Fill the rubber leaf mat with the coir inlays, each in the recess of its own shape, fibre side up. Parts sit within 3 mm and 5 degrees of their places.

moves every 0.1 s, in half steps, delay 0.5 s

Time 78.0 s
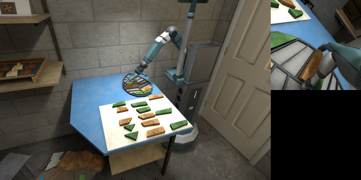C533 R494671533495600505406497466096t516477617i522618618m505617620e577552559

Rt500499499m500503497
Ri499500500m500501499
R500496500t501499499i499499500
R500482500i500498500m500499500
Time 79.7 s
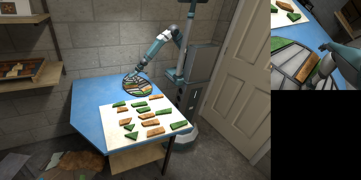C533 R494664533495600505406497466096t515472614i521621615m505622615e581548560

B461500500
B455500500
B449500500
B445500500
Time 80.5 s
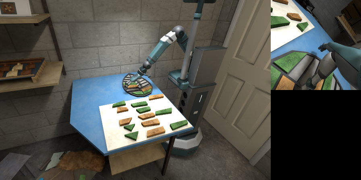C533 R501664512495600505406497466096t515472614i521621615m505622615e589548535

B428500500
B426500500
B424500500
B423500500
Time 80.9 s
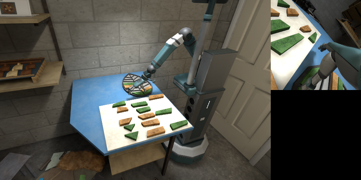C533 R510664488495600505406497466096t515472614i521621615m505622615e598548510

B424500500
B426500500
B427500500
B428500499
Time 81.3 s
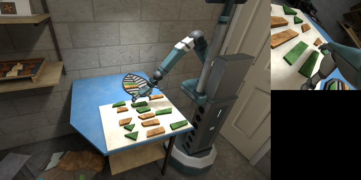C533 R519664459495600505406497466096t515472614i521621615m505622615e608548481

B431500499
B434500500
B438500500
B442500500
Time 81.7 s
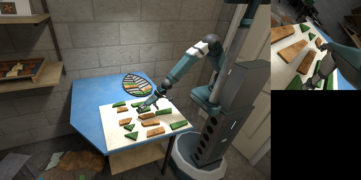C533 R529664429495600505406497466096t515472614i521621615m505622615e618548451

B448500500
B453500500
B459500500
B464500500
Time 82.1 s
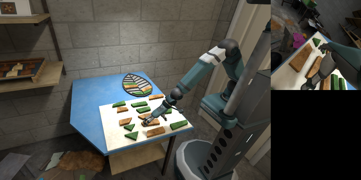C533 R538664402495600505406497466096t515472614i521621615m505622615e626548425

B470500500
B477500500
B484500500
B491500500
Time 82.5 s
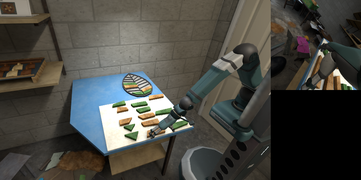C533 R545664381495600506406497466096t515472614i521621615m505622615e633548406

hold
hold
hold
hold
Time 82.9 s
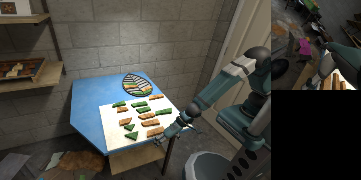C533 R549664370495600506406497466096t515472614i521621615m505622615e636548396

R491500523497508501500t500503502i500496503m499496503
R480498550496516499500t500511507i500488508m499488508
R470498579491526499500t500512507i500487508m500488508
R463498599490534500500i500486507m500488506
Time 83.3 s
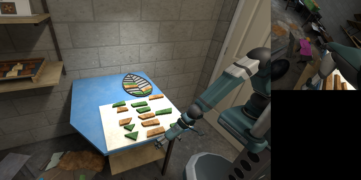C533 R549664369495600505406497466096t515472614i521621615m505622615e636548395

R463498616488538499500t500505502i500486504m500488503
R467496625488540499500t500513503i500489502m500488501
R471496629489540502500t500511503i500490501m500488501
R476496632489540502500t500507502i500488500m500487500
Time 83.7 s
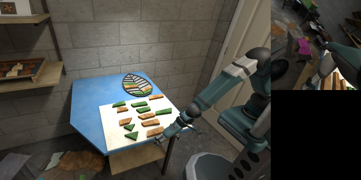C533 R547664375496600504404497473096t515478618i521614620m504615621e635548398

R484496632489540502500t500503501i500490500m500488500
R490498634489538502500i500496500m500495500
R495498633491538503500t500511500i500498500m500497500
R500498634489538505500t500511500
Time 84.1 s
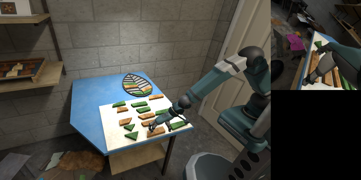C533 R539663398496600496400496502092t515491623i521597625m504599625e632550408

R507496634489538505500t500507500i500500499m500499500
R512494633489538505500t500501500i500496500m500497500
R519496630489536505500t500502500i500499500m500499500
R525496629491536506500i500498500m500499500
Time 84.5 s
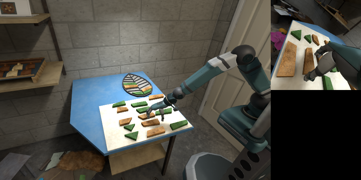C533 R536663425493599489405496530076t515496625i521587626m504587625e631551418

R530496628491536506500i500501500m500501500
R536498627491536506500t500502500i500499500m500499500
R535498617492532504500t500501500i500501500m500501500
R536496603494528505500i500501500
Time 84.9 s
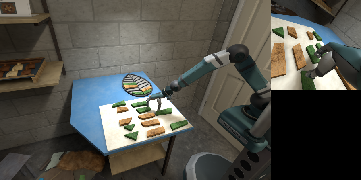C533 R537662451486598484417497555065t515505625i521585625m504585625e632553428

R532498581495524504500
R527498560495518504500
R516500533
R507500515
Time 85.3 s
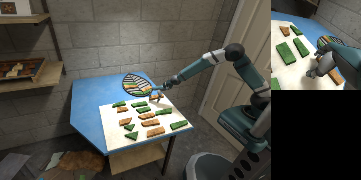C533 R542661477477596482434499575062t515508625i521584625m504585625e635554438

R502500504
R502498501500500500500
R500500500
R500510500
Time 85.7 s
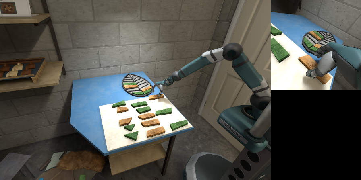C533 R548661492472594482447500585063t515508625i521585625m504586625e637555442

R500522500
R501532498
R501536498
R501534498
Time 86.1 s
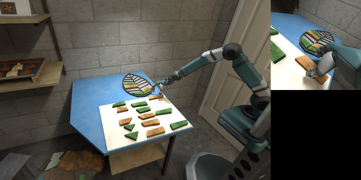C533 R548661493472594482447500585063t515508625i521585625m504586625e637555442

R500524500
R500512500502500501500
hold
hold
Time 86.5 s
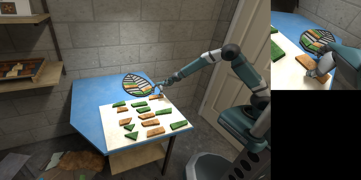C533 R548666492472594482447500585063t515508625i521585625m504586625e635558444

Rt500505500i500494500m500494500
Rt500511500i500487500m500488500
Rt500511500i500488500m500488500
Rt500510500i500488500m500488500
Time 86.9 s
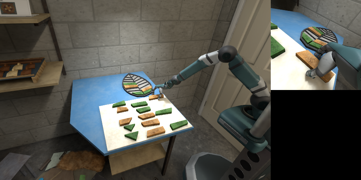C533 R548670492471594482447500585063t515508625i521585625m504586625e633559445

Rt500499499i500495500m500495500
Rt500502499i500498499m500502499
Rt501508499i500497499m500503500
Rt501511499i500496499m500501500
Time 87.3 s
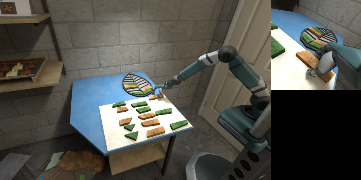C533 R548670492471594482447500585044t515516625i521575625m504576625e633559445

hold
Rt501510498i499491498m500496499
Ri499490498
hold
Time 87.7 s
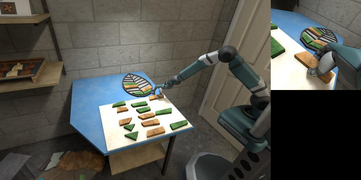C533 R548670492471594482447500585041t515517624i521573625m504573625e633559445

Rt502510499
R501496498
R500482500
R499464497
R500456483500498500500
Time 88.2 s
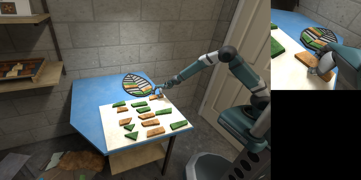C533 R548670492471594482447500585038t515519624i521573625m504571625e633559445

R501458464500494500500
R500472437502490501500
R502488416502486501500
R507496402502484501500
R510498398502482501500
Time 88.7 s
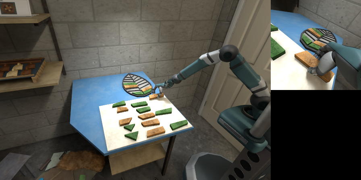C533 R548665492471594482447500584038t515519624i521573625m504571624e636556443

R515500398502482501500
R518500398502482501500
R522498398502482501500
R527498402501482503500
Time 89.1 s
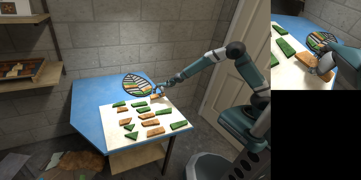C533 R548660478472594481440498580038t515519624i521573625m504571624e639550435

R530500408501484503500
R530500418502486501500
R525500437500488500500
R519500455500492500500
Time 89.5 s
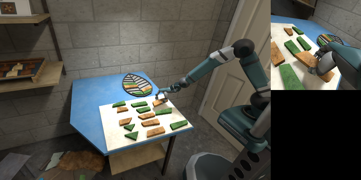C533 R552660457473594479430496572038t515519624i521573625m504571624e642545427

R510500475
R502498490500498500500
R499500497
hold
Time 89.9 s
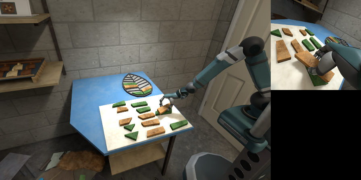C533 R559660440474594478423494563038t515519624i521573625m504571624e646541421

hold
B504500500
B512500500
B522500500
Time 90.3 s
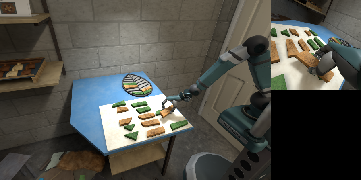C533 R560660436475594477421494561038t515519624i521573625m504571624e647541420

B531500500
B540500500
B547500500
B554500500
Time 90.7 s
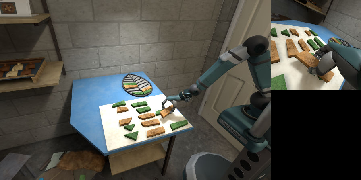C533 R560660437475594477421494561038t515519624i521573625m504571624e646541422

B560500500
B565500500
B568500500
B571500500
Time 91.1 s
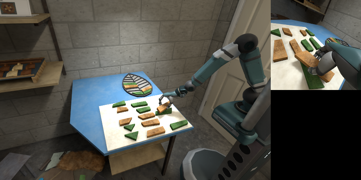C533 R555660452475594477421494561038t515519624i521573625m504571624e641541437

B572500500
B572500500
B572500500
B570500501
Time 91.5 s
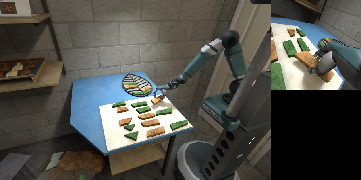C533 R546660477475594477421494561038t515519624i521573625m504571624e632541462

B566500501
B561500500
B556500500
B550500500
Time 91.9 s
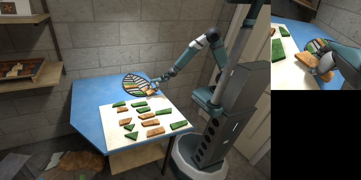C533 R537660506475594477421494561038t515519624i521573625m504571624e623541490

B543500500
B534500500
B525500500
B516500500
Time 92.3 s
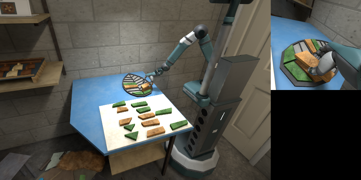C533 R528660531475594477421494561038t515519624i521573625m504571624e615541515

hold
hold
hold
hold
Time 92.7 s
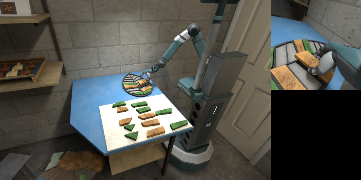C533 R523660545475594477421494561038t515519624i521573625m504571624e610541530

hold
R502508501
R502516501
R503520502
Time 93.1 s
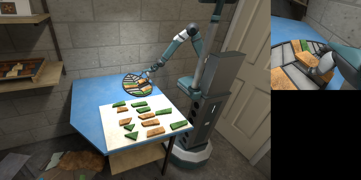C533 R523660547475594477421494561038t515519624i521573625m504571624e609541531

R502516501
R502508501502500501500
hold
hold
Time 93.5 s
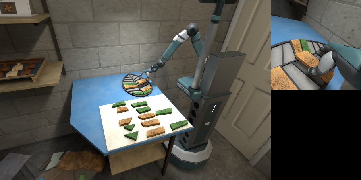C533 R523662547475594477421494561038t515519624i521573625m504571624e608542532

hold
hold
R500508500
R501516498
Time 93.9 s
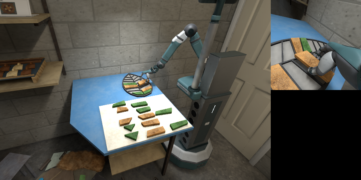C533 R523664547475594478421493561038t515519624i521573625m504571624e606543532

R499520497501498498500
R499520497
R500518500500500500500
R502514501t502508499i500493499m500499500
R502508501t501503500i500498500
Rt500499500i500501500m500501500
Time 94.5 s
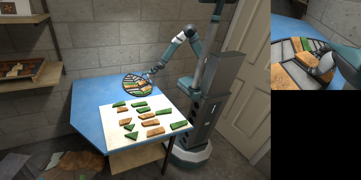C533 R523667547475594478420493560038t515519624i521573625m504571624e604544533

Rt500497500i500503500m500504500
Rt500495500i500505500m500506500
Rt500495500i500505500m500509501
Rt500498500i500503500
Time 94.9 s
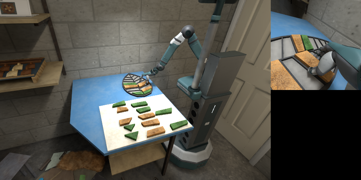C533 R523669547475594478420493560039t516518624i521574625m504571625e602546533

hold
R500498500m500501500
R500490500
R500480500
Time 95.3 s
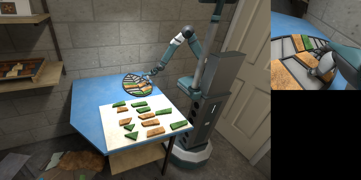C533 R524670547475594478420493560049t515514625i521579625m504577625e602546533

R500468500
R500464500
R500468500
R500478500
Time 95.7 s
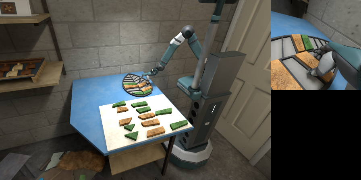C533 R523669547475594478420493560052t515513624i521580625m504580625e603545533

R500488500
hold
hold
hold
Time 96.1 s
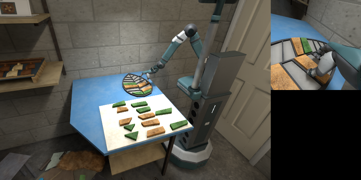C533 R524663547475594478421493560052t515513624i521580625m504580625e607542532

R491500513505494496500
R481498528511490491500
R471498545519482484500
R466494556524476480500
R467492565524474480500
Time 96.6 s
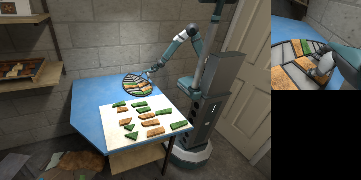C533 R523661547475594478420493560052t515513624i521580625m504580625e609541531

R472490565523476482500
R479490551517482485500
R487492532511488491500
R496496517506494495500
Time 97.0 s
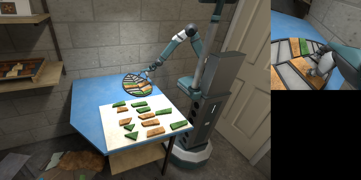C533 R519661554485598485415495552052t515513624i521580625m504580625e606543534

R499498509
hold
R501500503
hold
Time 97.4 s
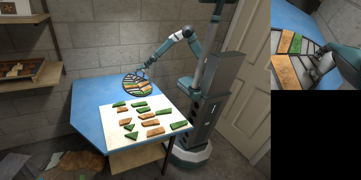C533 R514659566498600498407499538052t515513624i521580625m504580625e603546538

hold
R500500500500498500500
hold
R500500500500500500500
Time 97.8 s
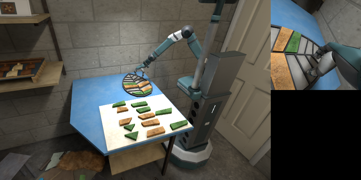C533 R514659568500600500407500536052t515513624i521580625m504580625e603546538

hold
R499500494t500494500i500506500m500506500
R493500475500494500500t500483500i500518500m500518500
R484502450500488500500t500475498i500522499m500525500
R474504418500482500500t500471493i500531490m500534490
R468506395500478500500t502474489i500525488m500523490
